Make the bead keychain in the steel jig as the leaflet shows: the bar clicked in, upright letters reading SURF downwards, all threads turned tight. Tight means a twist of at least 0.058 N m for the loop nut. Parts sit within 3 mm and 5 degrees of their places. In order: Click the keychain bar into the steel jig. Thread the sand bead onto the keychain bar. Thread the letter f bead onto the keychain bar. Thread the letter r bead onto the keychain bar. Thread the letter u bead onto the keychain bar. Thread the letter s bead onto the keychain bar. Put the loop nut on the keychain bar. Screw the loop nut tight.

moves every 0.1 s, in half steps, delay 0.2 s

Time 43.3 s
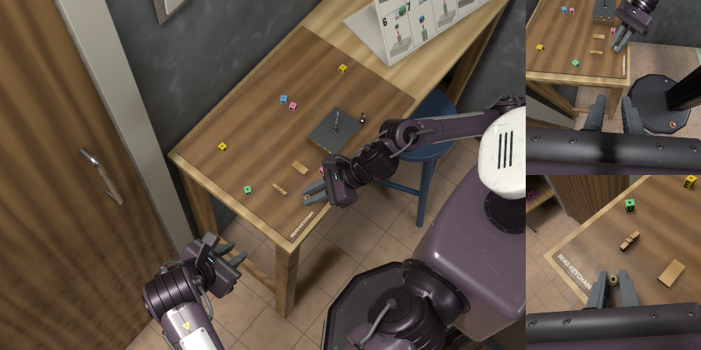C566 R522837388431572491487500599015e641809424 L486800344546570554576500435022e500753247

R504478502501502502496
R506460508501504502500
R512448526500514500500
R517444544500524500500
R521446556500530500500
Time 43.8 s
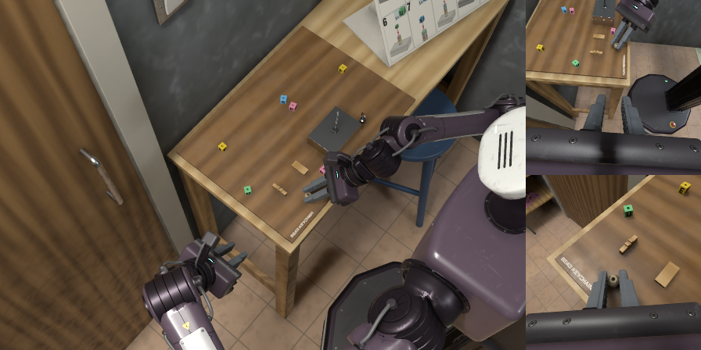C566 R523830389430571493490500599015e639809424 L486800344546570554576500435022e500753247

R525452561499532498500
R522464553499528498500
R515474541502522499500e460490520
R512476531502518499500e459456560
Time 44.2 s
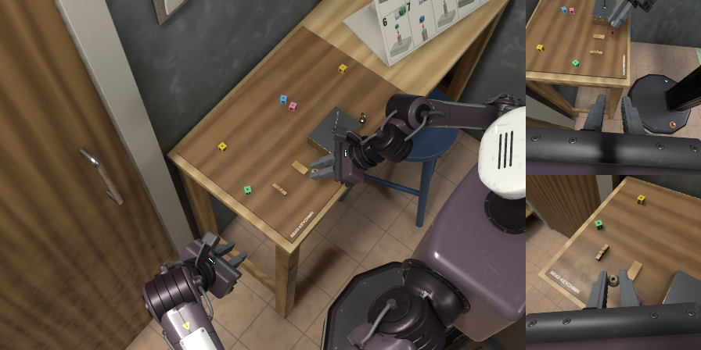C566 R527819401430571508512501599015e634810424 L486800344546570554576500435022e500753247

R514476532500518500500e466408602
R516476538500520500500e471374613
R518476539499520498500e472364594
R519476536499518498500e476366569
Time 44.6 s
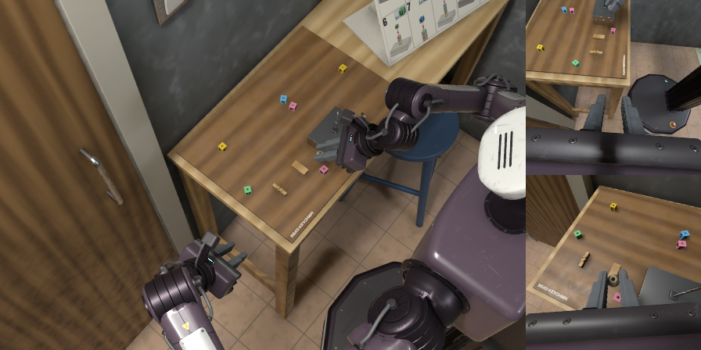C566 R530814409432570519527500596015e627792443 L485800344546570554576500435022e500753247

R517474537499520498500e478376551
R517470540499522498500e477376537
R516468543500522500500e485378523
R519466546500524500500e490386510
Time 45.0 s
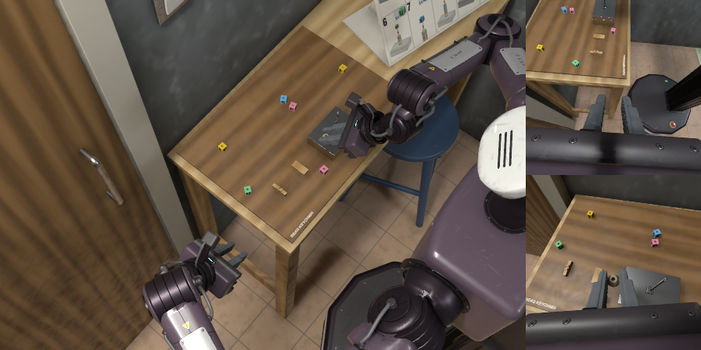C566 R533809417436571529541500591015e622763455 L486800344546570554576500435022e500753247

R522462551500528500500e491386501
R522464551500528500500e495398494
R517484540500522500500e497438492
R512504523502512499500e498478497
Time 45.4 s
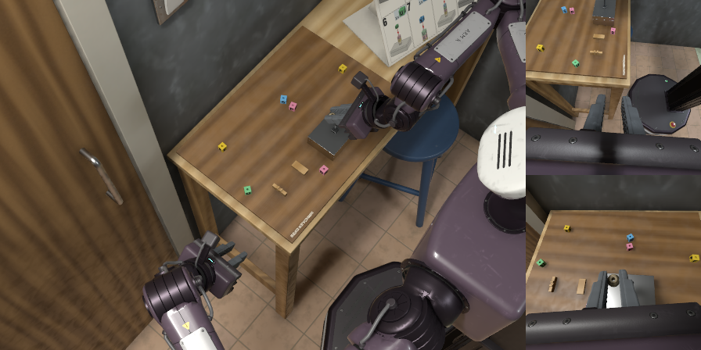C566 R537801428442571540558500582015e621739456 L486800344546570554576500435022e500753247

R505506511502504499500e493494498
R501502502
hold
hold
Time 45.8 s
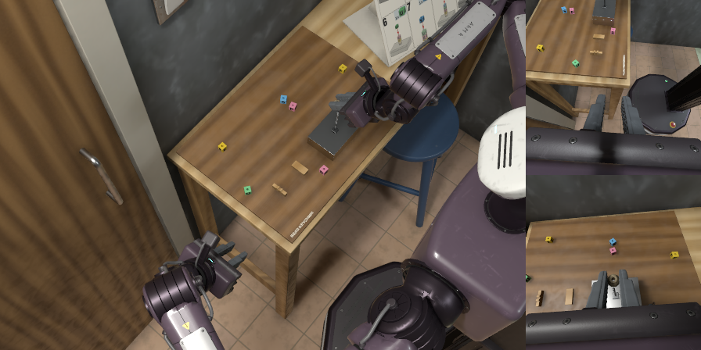C566 R539801432447571545564500576015e620735456 L486800344546570554576500435022e500753247

R509508491e497494500
R513518488e489484495
R510518493e489488495
R503516498e494496499
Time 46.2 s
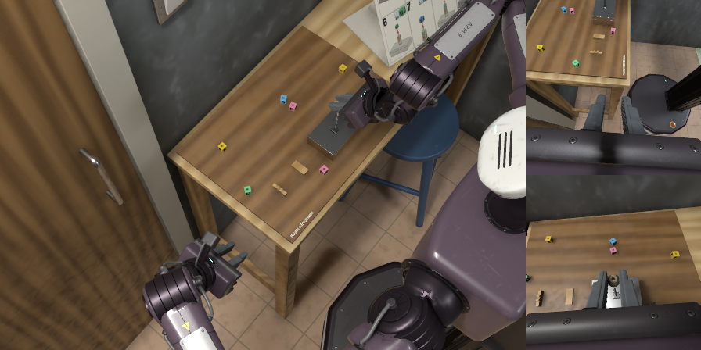C566 R539803431446571545564500577015e619733455 L486800344546570554576500435022e500753247

R502520499e496504501
R504526499
R504540499
R503556500
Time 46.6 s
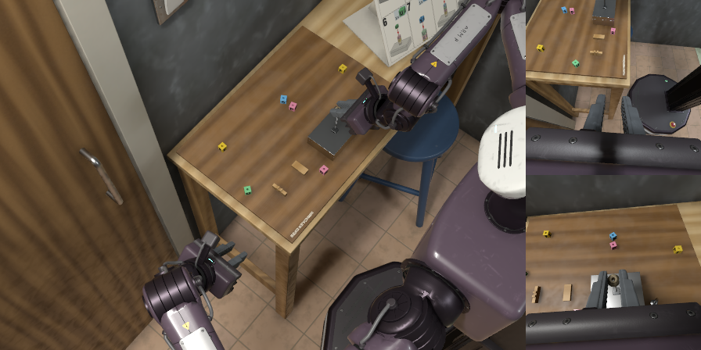C566 R540808430446571545564500577015e618734455 L485800344546570554576500435022e500753247

R503562500
R504560499
R504550499
R503536498498500501510e501514502
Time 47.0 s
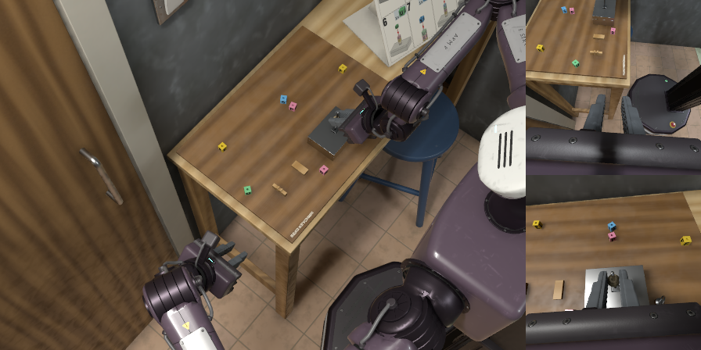C566 R540820430447571545564499577015e617742456 L485800344546570554576500435022e500753247

R502516499498500501509
R502502499
hold
hold
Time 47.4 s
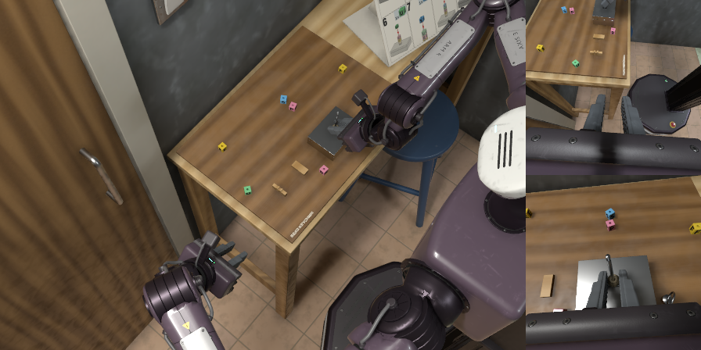C566 R540827430446571545564500576015e617744456 L486800344546570554576500435022e500753247

hold
hold
hold
R517486490500500500507
R535474484
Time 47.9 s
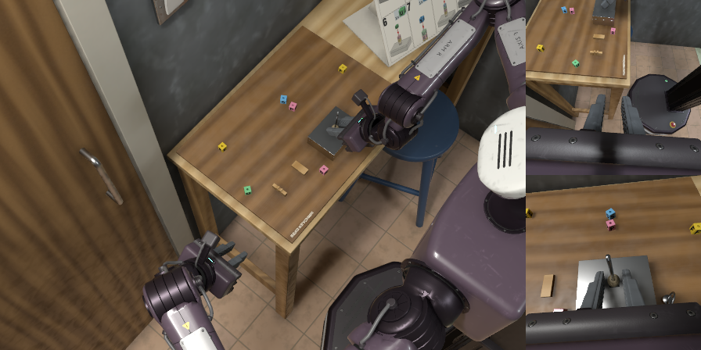C566 R540827430446571545564500577024e617744456 L485800344546570554576500435022e500753247

R551474505501500502500
R561480532
R559492556e657492494
R548504572501500502500e669508470
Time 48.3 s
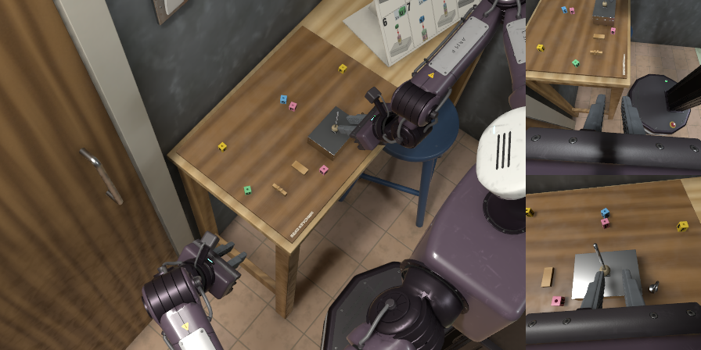C566 R550822432446571545564500577031e631743457 L485800344546570554576500435022e500753247

R531506584502500503500e655534454
R518506596e612538453
R507506604501500502500e565524467
R494508606
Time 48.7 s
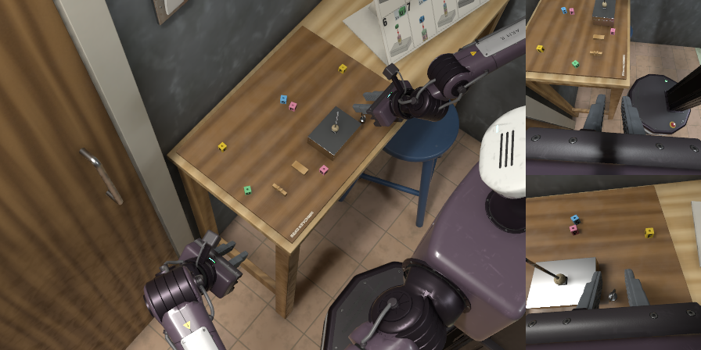C566 R557823450446570546565500576031e663748449 L486800344546570554576500435022e500753247

R483512599501500502500
R476516589502500503500
R474528566
R472540540
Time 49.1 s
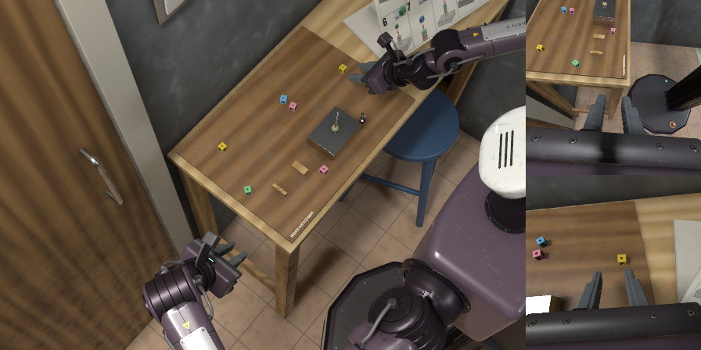C566 R554826473445569547565500576031e664749448 L486800344546570554576500435022e500753247

R477542522
R484538512
R494524505
R500508500
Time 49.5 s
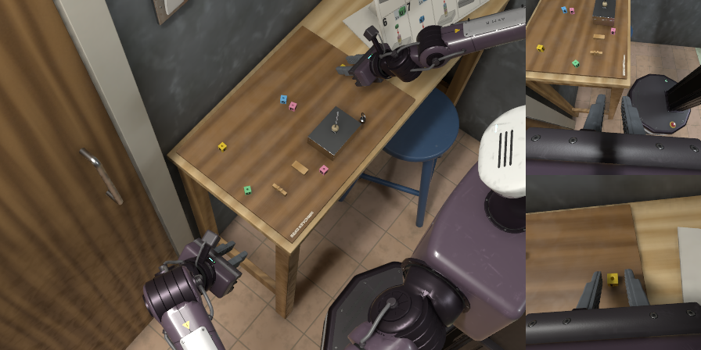C566 R548835480445569547565500576031e655750452 L486800344546570554576500435022e500753247

hold
hold
hold
hold
